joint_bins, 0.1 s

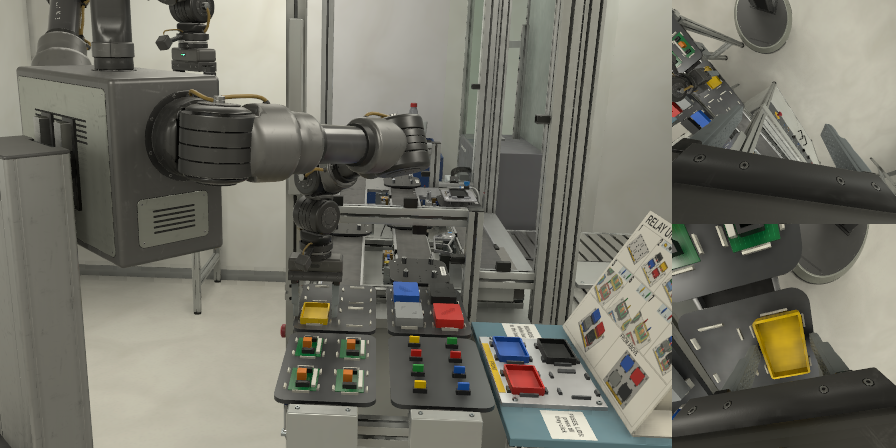R joints 86 3 -112 97 -68 -7 139, 448 -39 31, 0 0 -100, -70 71 0, 69. L joints -19 142 49 127 -67 47 169, 375 293 437, 0 0 -100, 0 100 0, 110. Torso joints 936. Base. Camera -469 -1084 598, 66 71 -26, 74 -68 2

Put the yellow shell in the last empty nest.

128 128 128 128 128 128 128 68 128 128 128 128 128 128 128 255 128 128 128 128
